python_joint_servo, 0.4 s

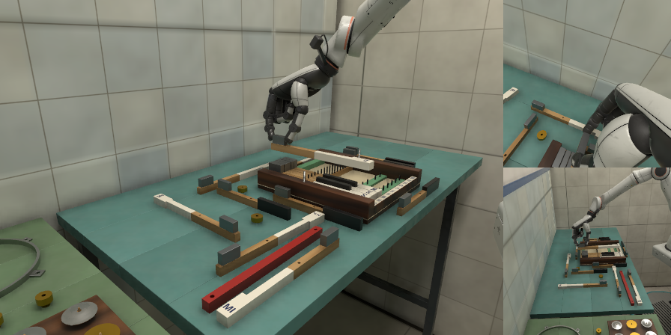R joints 36 25 101 40 39 -57, 651 -261 136, 9 34 -94, 94 -34 -3, 20, tips 21 37 176, 21 94 178, 10 63 93, -14 59 83, -31 58 75. Torso joints 486. Base. Camera 341 605 350, 39 -86 -31, -91 -41 -1
arm.servo_j([0.634, 0.428, 1.756, 0.704, 0.685, -1.000])
arm.gripper.move(0.020)
arm.move_thumb(0.021, 0.037, 0.176)
arm.move_index(0.021, 0.094, 0.178)
arm.move_middle(0.010, 0.063, 0.093)
arm.move_ring(-0.014, 0.059, 0.083)
arm.move_little(-0.031, 0.058, 0.075)
torso.move(0.486)
base.move(0.000, 0.000, 0.000)

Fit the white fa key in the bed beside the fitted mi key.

arm.servo_j([0.711, 0.463, 1.778, 0.750, 0.709, -1.136])
arm.gripper.move(0.005)
arm.move_thumb(0.021, 0.043, 0.176)
arm.move_index(0.022, 0.090, 0.177)
arm.move_middle(0.009, 0.063, 0.092)
arm.move_little(-0.030, 0.058, 0.075)
